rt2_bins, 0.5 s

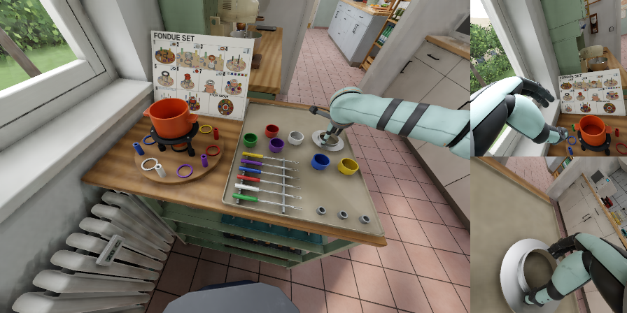R 595 -421 30, -1 0 -100, 55 -84 0, 68, tips 13 0 105, 18 81 105, 3 80 105. L 396 225 486, 36 -42 -84, -92 -33 -23, 45, tips 12 -10 104, 20 -67 105, 6 -68 105. Base. Head -6 36. Camera 199 -10 424, 64 -9 -76, -11 -99 3

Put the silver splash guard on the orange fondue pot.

0 128 140 148 128 128 135 89 128 127 128 128 127 128 129 126 128 128 128 128 128 128 128 113 128 128 128 128 128 128 128 128 128 128 128 128 128 128
